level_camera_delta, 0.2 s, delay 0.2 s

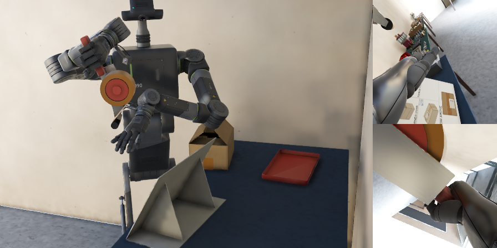R -350 238 1353, -82 46 -35, 41 3 -91, 0, tips 38 65 102, 20 41 66, 5 40 65, -10 36 62, -23 34 59. L -221 573 1496, -8 97 -23, 31 24 92, 32, tips 64 -99 76, 27 -142 98, 4 -150 104, -17 -141 101, -38 -120 89. Base. Camera 1592, -1 30 95, 100 4 0

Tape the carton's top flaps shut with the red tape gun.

R500500500500500498500t495507496i501503486m501506492r500505487l500505485 L500500500500500500497t491495499i500500500m500497497r500497497l498498496 B498500505
